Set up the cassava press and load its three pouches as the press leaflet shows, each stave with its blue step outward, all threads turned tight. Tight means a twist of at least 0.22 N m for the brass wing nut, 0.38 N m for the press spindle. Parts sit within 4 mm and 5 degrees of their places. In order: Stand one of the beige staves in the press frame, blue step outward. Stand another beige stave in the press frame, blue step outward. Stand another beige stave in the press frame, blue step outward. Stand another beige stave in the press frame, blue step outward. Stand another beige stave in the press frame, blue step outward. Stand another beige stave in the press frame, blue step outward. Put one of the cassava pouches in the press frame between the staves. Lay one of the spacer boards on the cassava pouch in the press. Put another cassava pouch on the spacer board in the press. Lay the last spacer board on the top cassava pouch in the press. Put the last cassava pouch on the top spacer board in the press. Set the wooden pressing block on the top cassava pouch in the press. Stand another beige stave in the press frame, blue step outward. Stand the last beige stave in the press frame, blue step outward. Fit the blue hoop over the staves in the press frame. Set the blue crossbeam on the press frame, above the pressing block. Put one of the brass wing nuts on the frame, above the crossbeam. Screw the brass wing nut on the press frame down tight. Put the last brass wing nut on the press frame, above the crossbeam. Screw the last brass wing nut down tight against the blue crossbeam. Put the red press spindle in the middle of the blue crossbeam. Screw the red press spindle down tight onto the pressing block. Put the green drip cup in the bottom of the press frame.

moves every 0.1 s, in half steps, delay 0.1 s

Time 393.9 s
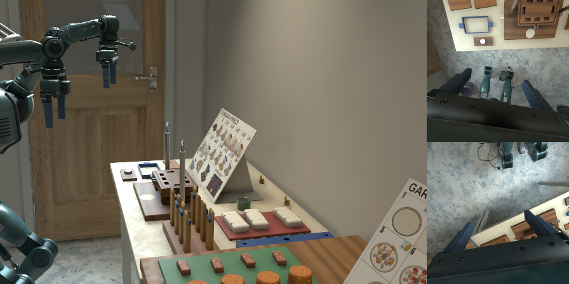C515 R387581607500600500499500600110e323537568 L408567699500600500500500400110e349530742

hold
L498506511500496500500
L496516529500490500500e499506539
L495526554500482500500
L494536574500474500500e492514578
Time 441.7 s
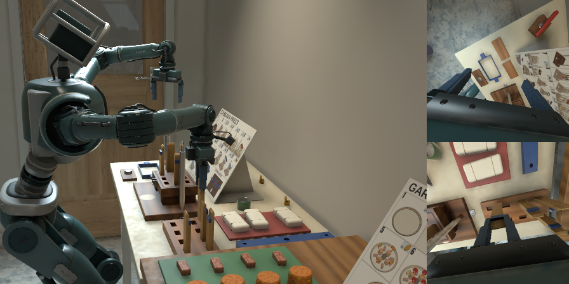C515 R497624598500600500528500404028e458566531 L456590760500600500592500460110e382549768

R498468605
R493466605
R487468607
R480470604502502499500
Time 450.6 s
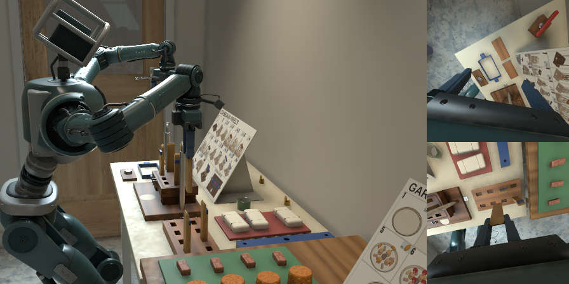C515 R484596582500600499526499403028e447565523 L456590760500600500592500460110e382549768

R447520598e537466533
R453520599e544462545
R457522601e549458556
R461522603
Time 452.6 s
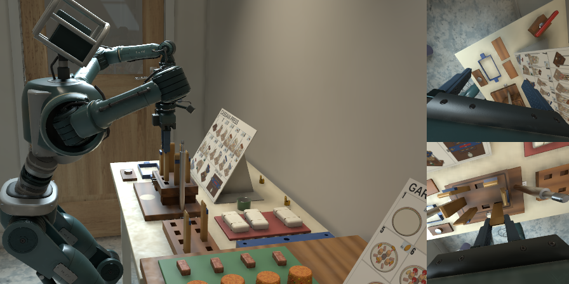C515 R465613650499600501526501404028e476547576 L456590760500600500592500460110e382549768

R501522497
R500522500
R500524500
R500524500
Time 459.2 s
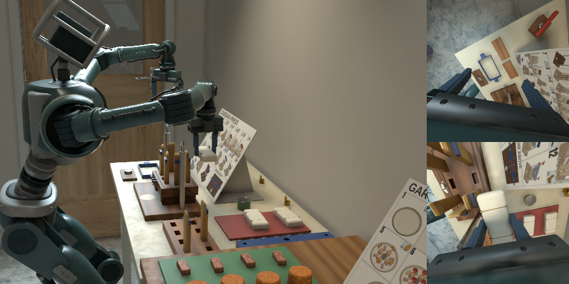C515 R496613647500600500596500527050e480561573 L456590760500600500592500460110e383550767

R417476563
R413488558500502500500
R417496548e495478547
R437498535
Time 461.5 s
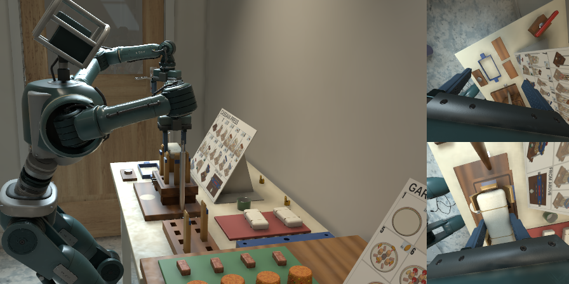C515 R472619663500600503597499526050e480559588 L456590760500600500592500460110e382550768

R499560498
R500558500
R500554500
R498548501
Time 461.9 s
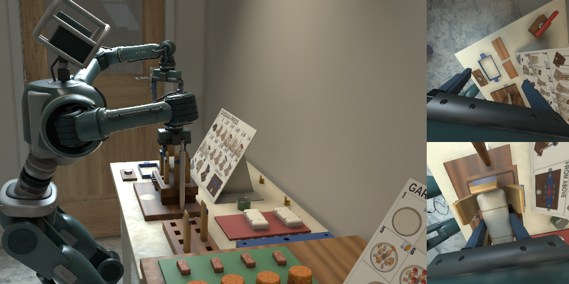C515 R471633663500600503597499525050e482567589 L456590760500600500592500460110e383550768

R497536499
R500524500
R500512500
R500506500
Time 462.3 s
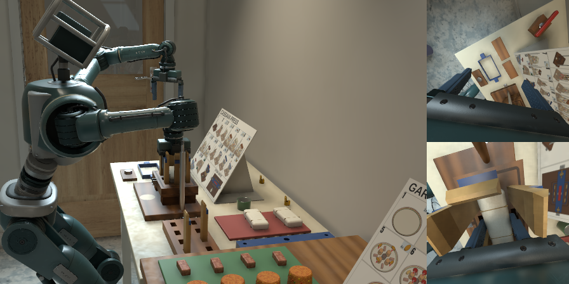C515 R471639663500600503597499525050e483570589 L456590760500600500592500460110e383550768

hold
hold
R500506500500500500511
hold
hold
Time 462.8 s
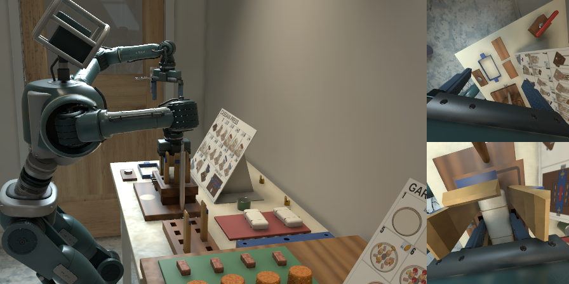C515 R471640663500600502597500525055e483570589 L456590760500600500592500460110e383550768

hold
R500486500 L501512502500496500462
R502466499 L504534502500490500500
R502440499e495464489 L508564504500480500500
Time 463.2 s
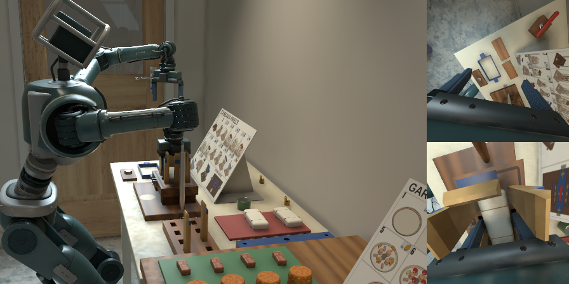C515 R471639663500600503597499525061e483570589 L456592761500600500593500462104e383550768

R504416495e491452487 L511588505500472500500e504536514
R507400488 L512604507500468500500e508550516
R510398479 L513610508500466500500e507552514
R515400468 L513610508500466500500e511540509
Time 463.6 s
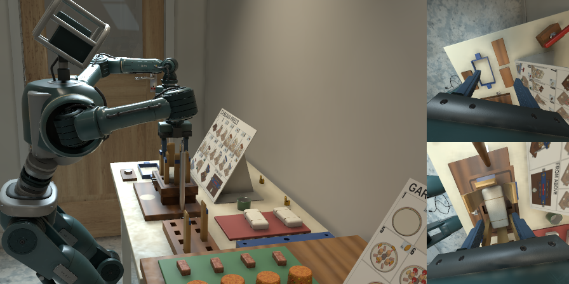C515 R472618661500600503597499526061e480559585 L459614762499600500599501485072e384560771

R523404456 L513610508502464499500e514538507
R529418442 L513608508502464499500e518538505
R536430431 L513610508499466498500
R541440420497500499500 L513608508499466498500
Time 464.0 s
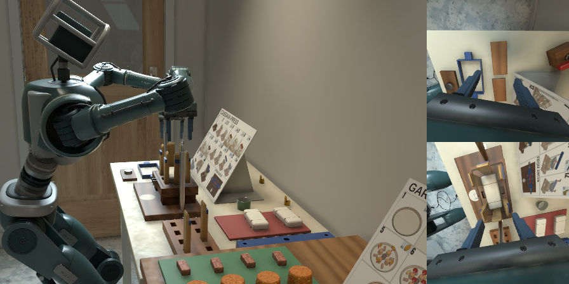C515 R478600649500600503597499526061e477552573 L462637764500600500599500510072e388567772

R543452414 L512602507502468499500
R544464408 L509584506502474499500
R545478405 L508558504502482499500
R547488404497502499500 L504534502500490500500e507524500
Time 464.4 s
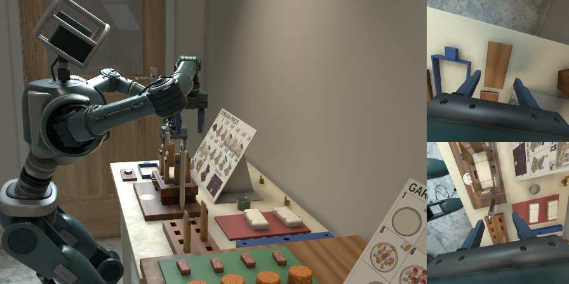C515 R487592630500600502597499526061e473554557 L464655765500600500596500529072e394573771

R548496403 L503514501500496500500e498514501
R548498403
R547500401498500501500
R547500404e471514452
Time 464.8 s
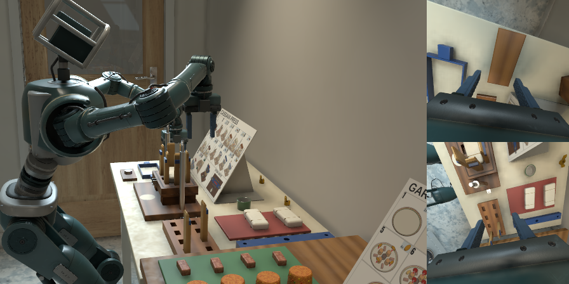C515 R497592609500600502597500525061e467558544 L464657765500600500595500531072e394575771

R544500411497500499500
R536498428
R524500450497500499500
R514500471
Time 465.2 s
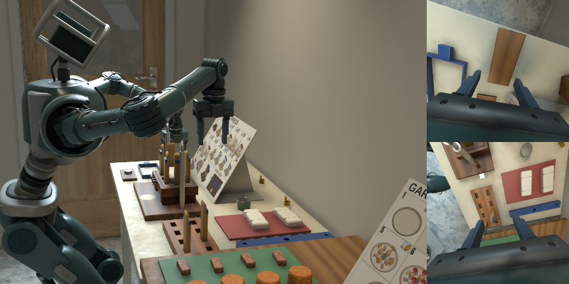C515 R505592594500600501597500525061e462561537 L464656765500600500595500531072e394575771

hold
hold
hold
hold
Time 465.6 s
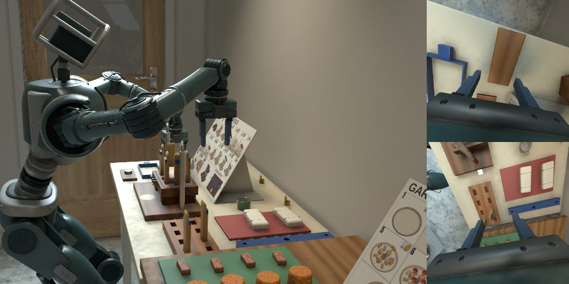C515 R506592593500600500597500525061e462561537 L464657765500600500595500531072e394575771

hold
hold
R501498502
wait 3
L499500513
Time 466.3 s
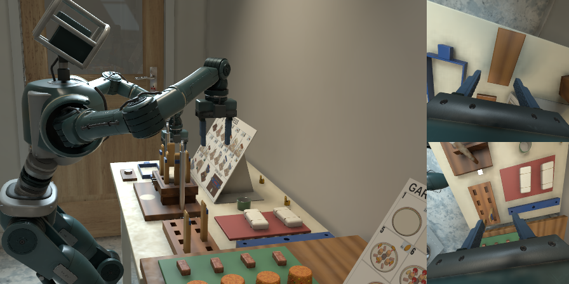C515 R506591593500600500597500525061e462561537 L464657765500600500595500531072e394575771

L499500527
L500500529
L500500522
L501500512
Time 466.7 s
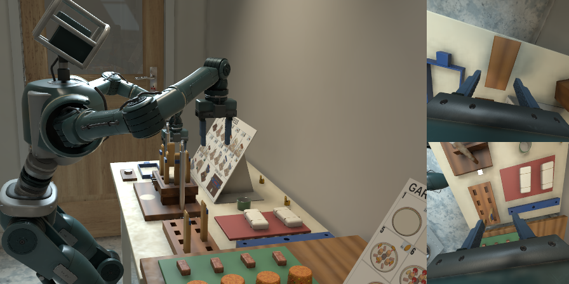C515 R506591593500600500597500525061e462561537 L464657770500600500595500531072e394575771

hold
hold
L496516512500498500500
L494530521
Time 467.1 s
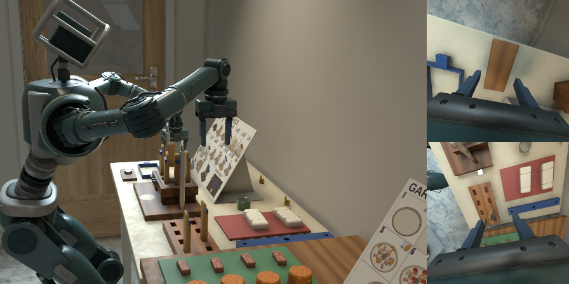C515 R506591593500600500597500525061e462561537 L464657771500600500595500531072e394576771

L493536519
L497528507500500500475
L498518501
L500508500
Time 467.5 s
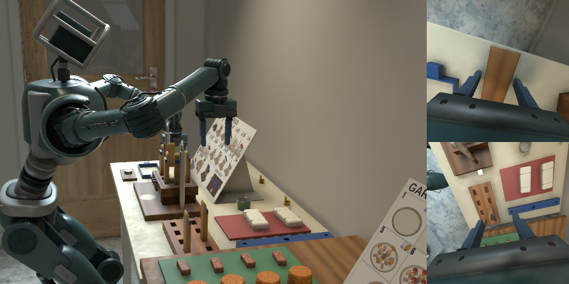C515 R506591593500600500597500525061e462561537 L463664774499600500595500532061e394578771

hold
hold
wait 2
L506482494
L514460486
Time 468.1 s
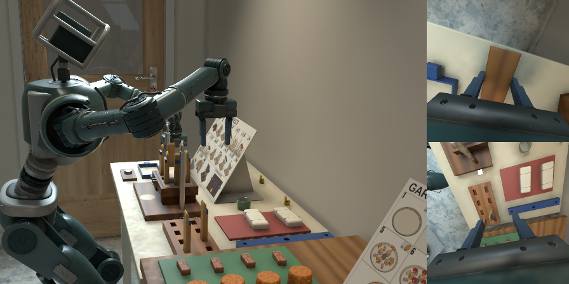C515 R506591593500600500597500525061e462561537 L463663773499600500595501532055e394578771

L531438467
L543428450500502500500
L551426435e539464483
L552430430
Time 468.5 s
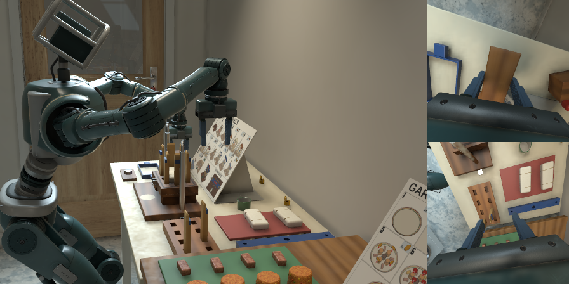C515 R506591593500600500597500525061e462561537 L471649764500600500595500531055e399572769

L551438425500502500500
L549444419
L545448412499502498500
L542452407
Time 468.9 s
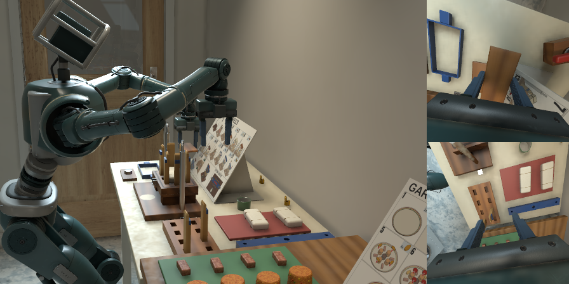C515 R506591593500600500597500525061e462561537 L481637747500600500595500530055e409567764

L538454405500502500500
L531458402500502500500e548470461
L523458401500502500500
L515456399
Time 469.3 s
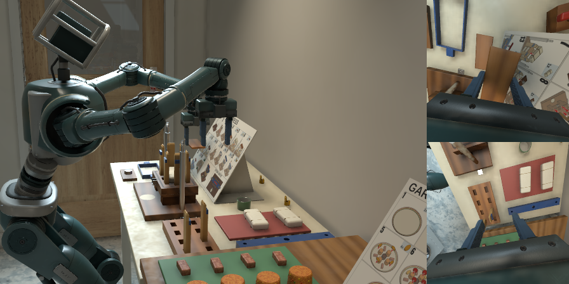C515 R506591593500600500597500525061e462561537 L488627727500600501596500529055e419561756

L506456397500502500500
L499456397
L492458397497504499500
L485458397e523466458
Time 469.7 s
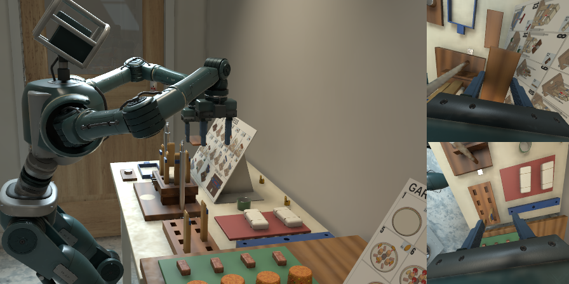C515 R506591593500600500597500525061e462561537 L488618705500600500596500527055e426556748

L476462398
L468470398500502500500
L461478398
L455484400500502500500
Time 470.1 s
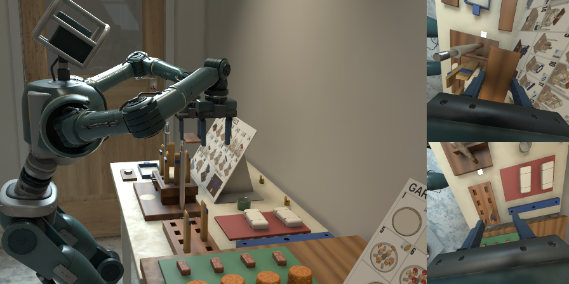C515 R506591593500600500597500525061e462561537 L482612684500600500597500526055e431550739

L452492407
L453496416498502501500
L462498436
L473500460
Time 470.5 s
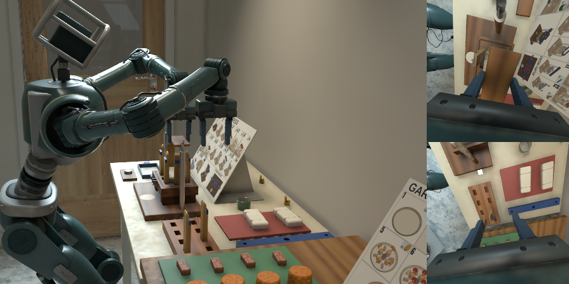C515 R506591593500600500597500525061e462561537 L472611667500600500597500525055e434546731

L488500482
L497500495
L500500500
hold
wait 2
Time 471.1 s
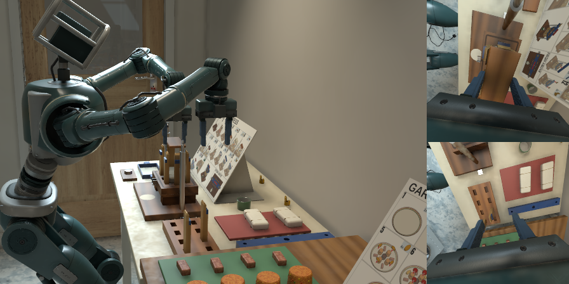C515 R506591593500600500597500525061e462561537 L470611665500600500597500525055e434546730

L501508494502498499500
L502516489503496501500
L501520490
L501522494500498500500e504502495
L499526498
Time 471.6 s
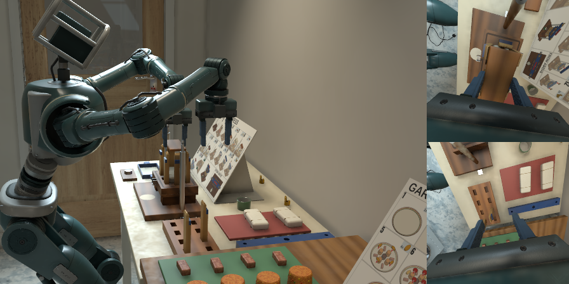C515 R506591593500600500597500525061e462561537 L471614663499600501596500527055e436547728

L500532500
L500544500
L500552500
L500554500
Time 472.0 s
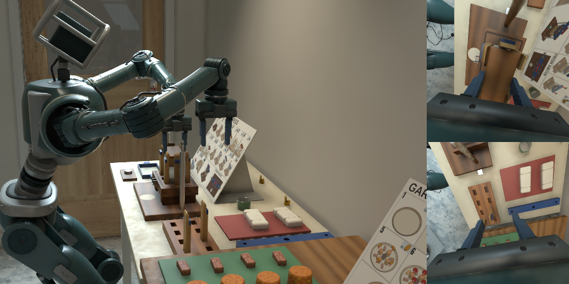C515 R506591593500600500597500525061e462561537 L471622663500600501596500527055e438550728

L500552500
L500548500
L500542500
L500530500
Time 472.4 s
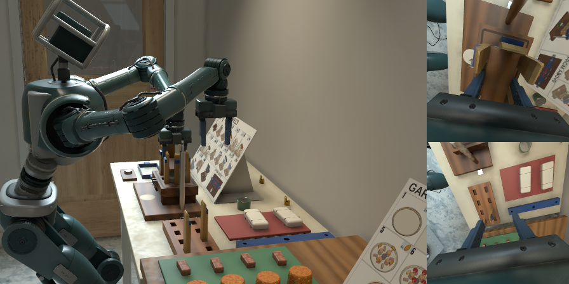C515 R506591593500600500597500525061e462561537 L471631663500600501596500527055e440554727

L500522500
L500512500
hold
hold
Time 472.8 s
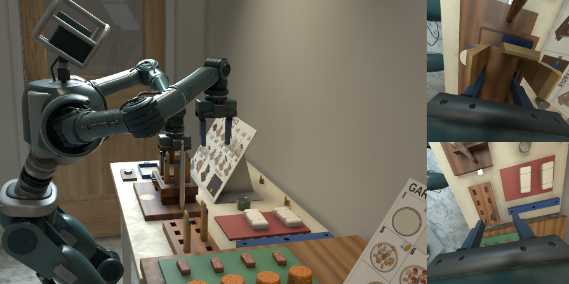C515 R506591593500600500597500525061e462561537 L471636663500600501596500527055e441557727

L500504500500500500510
L500504500500500500509
L500502500
hold
R501508494500502500507 L500486500
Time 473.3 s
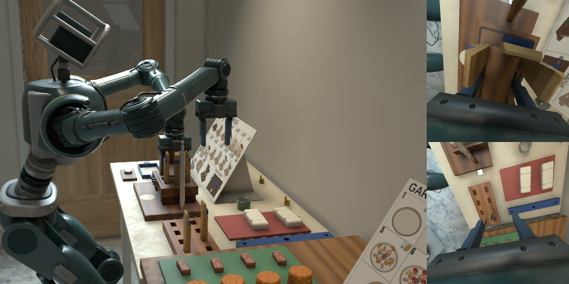C515 R506591593500600500597500525061e462561537 L471637663499600501596500527064e441557727

R506524484500506500500 L501464502
R512544471500514500500 L501436504e483464507
R518560459500520500500 L498412508e474452512
R522572450500524500500 L493400522
